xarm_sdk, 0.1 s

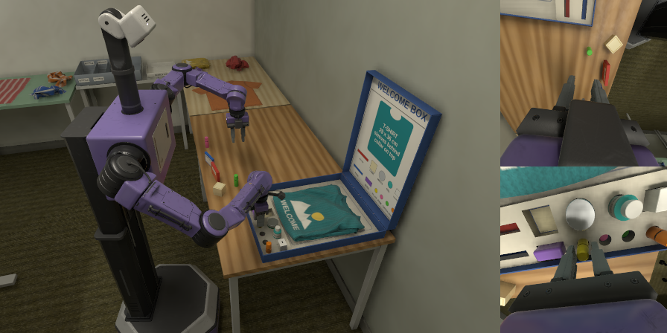R 462 6 60, 0 0 -100, 24 -97 0, 30. L 372 321 261, 0 0 -100, -99 -16 0, 33. Base. Camera 428 -966 1056, 0 80 -59, 100 0 0
right.set_servo_cartesian([462.3, 5.7, 59.9, 180.0, -0.1, 13.9])
right.set_gripper_position(269)
left.set_servo_cartesian([371.5, 321.3, 261.2, -180.0, 0.2, -80.6])
left.set_gripper_position(303)
base.move(0.0, 0.0, 0.0)

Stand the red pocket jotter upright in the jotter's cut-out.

right.set_servo_cartesian([462.5, 5.9, 63.2, 180.0, -0.2, 13.8])
right.set_gripper_position(324)
left.set_servo_cartesian([370.1, 321.9, 259.7, -180.0, 0.2, -80.3])
base.move(0.1, 0.0, 0.0)
